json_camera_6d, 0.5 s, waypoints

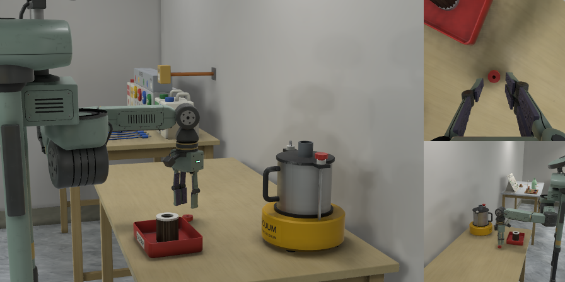R -71 171 1763, 0 98 18, -74 -12 67, 44. Base. Camera 557, 0 -98 -19
{"arm": {"position": [-0.071, 0.171, 1.763], "rotation": [-0.677, 0.131, -0.724, -0.736, -0.123, 0.666], "gripper": 0.044}, "base": [0.000, 0.000, 0.000]}

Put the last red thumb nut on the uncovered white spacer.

{"arm": {"position": [-0.071, 0.211, 1.770], "rotation": [-0.683, 0.132, -0.718, -0.730, -0.126, 0.671], "gripper": 0.044}, "base": [0.000, 0.000, 0.000]}
